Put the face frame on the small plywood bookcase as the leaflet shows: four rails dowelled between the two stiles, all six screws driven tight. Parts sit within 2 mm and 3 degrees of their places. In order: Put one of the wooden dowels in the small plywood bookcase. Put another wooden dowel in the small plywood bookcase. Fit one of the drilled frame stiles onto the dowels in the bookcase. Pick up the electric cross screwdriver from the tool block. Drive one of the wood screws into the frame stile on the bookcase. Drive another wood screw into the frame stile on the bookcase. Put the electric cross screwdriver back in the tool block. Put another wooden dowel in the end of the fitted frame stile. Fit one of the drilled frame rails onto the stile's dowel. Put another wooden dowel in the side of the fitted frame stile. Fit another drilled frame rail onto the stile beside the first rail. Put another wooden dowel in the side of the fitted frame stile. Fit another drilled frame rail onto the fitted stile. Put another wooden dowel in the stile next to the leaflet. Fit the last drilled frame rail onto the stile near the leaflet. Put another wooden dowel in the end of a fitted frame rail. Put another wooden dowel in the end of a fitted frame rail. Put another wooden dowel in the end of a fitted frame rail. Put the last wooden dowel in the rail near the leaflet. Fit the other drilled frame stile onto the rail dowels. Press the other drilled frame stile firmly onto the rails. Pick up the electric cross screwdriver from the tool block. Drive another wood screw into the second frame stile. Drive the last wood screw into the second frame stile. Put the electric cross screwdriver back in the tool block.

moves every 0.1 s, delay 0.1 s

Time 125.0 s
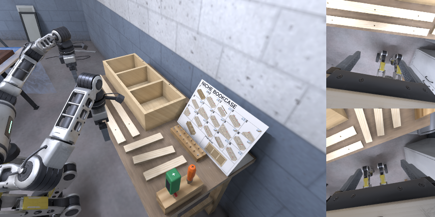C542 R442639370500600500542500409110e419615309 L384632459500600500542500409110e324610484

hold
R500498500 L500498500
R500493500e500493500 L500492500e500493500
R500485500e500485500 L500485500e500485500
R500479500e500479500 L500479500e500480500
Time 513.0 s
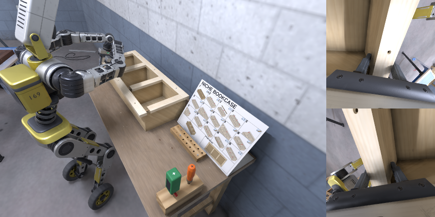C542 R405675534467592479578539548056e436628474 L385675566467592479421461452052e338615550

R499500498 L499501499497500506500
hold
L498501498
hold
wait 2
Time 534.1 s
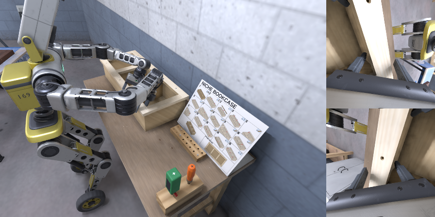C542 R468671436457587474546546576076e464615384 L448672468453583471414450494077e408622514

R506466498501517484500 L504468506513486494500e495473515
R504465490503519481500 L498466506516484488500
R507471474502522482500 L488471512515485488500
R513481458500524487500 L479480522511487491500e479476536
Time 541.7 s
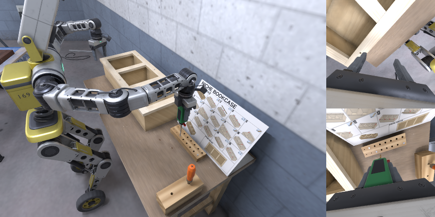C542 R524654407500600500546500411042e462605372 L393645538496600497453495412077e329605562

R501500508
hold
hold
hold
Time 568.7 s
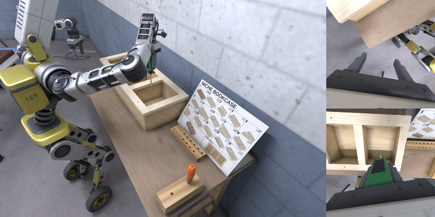C542 R481619469501600499573499432042e472586401 L355644543497600496486495401077e287605543

R459499543e491490539
R458498543e487489540
R458496543e484490542
R459494543e480490544
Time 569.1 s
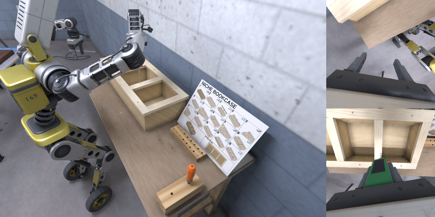C542 R463619488500600499573499432042e468582419 L355644543497600496486495401077e287605543

R461493541e477491542
R464492537e476493537
R472492528e479495529
R482495518e485497519
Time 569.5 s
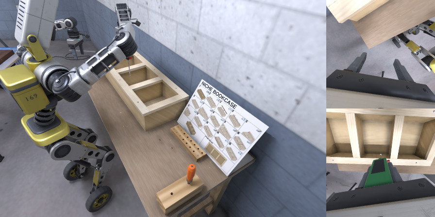C542 R444616508500600499573499432042e456578440 L355644543497600496486495401077e287605543

R492497509
hold
hold
hold
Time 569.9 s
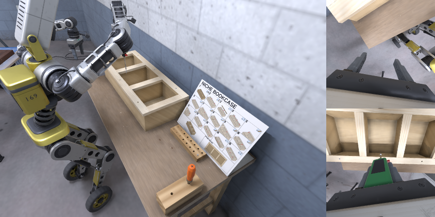C542 R440616511500600500573500432042e454578443 L355644543497600496486495401077e287605543

hold
B499500501
B491500503
B477500506
B468500508
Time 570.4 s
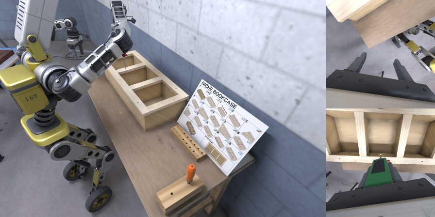C542 R440616511500600499574500432042e453578442 L354645542497600495486495401077e285605542

B469500507
B482500504
hold
hold
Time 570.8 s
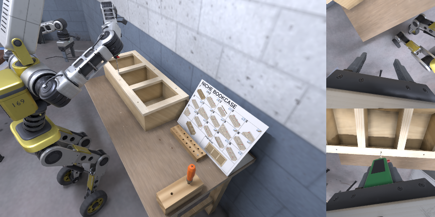C542 R429615503501600500575500434042e445577435 L343644533497600496488495401077e275605532

hold
hold
hold
hold
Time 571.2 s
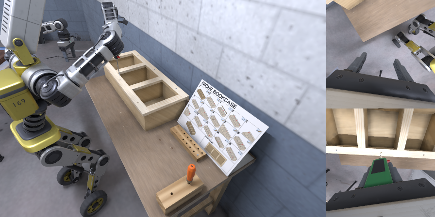C542 R430616504500600500575500434042e446578436 L344644534497600495488495401077e275605533

R501502500
R501505500
R502506500
R502506500
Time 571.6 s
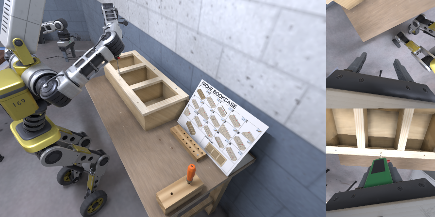C542 R430617504500600500575500434042e446578436 L344644534497600495488495401077e275605533

hold
hold
hold
R499501500
R498504499
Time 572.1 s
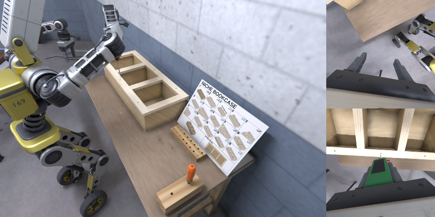C542 R431619504500600500575500434042e447579435 L344644533497600495488495401077e275605533

R498507498
R498508498
R498507498
R499506499
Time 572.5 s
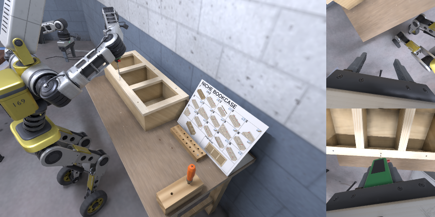C542 R430622503500600500575500434042e448580435 L344644533497600495488495401077e275605533

R500504500
R500502500
R500501500
hold
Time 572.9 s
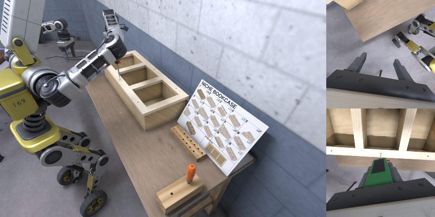C542 R430624503500600500575500434042e448581435 L344644534497600495488495401077e275605533

hold
hold
R500500500
R500503500
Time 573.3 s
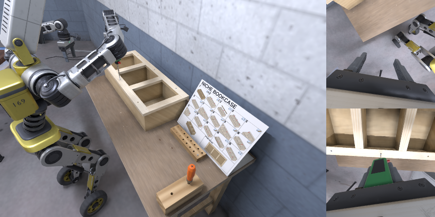C542 R430624503500600500575500434042e449582435 L344644533497600495488495401077e275605533

R500505500
R500506500
R499506500
R499506500
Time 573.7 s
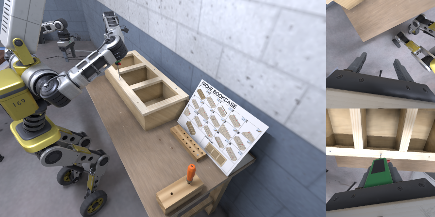C542 R430627503500600500575499434042e449583435 L344644534497600495488495401077e275605533

R500506500
R500506500
R500507500
R500510500
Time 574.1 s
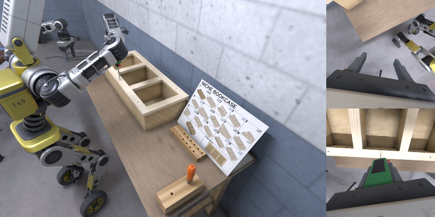C542 R430628503500600499575499434042e450583435 L344644533497600496488495401077e275605533

R500513501
R501515501
R501517501
hold
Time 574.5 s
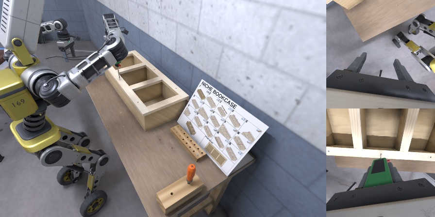C542 R430629503500600500575500434042e450584435 L344644533497600496488495401077e275605533

R501518501
hold
hold
hold
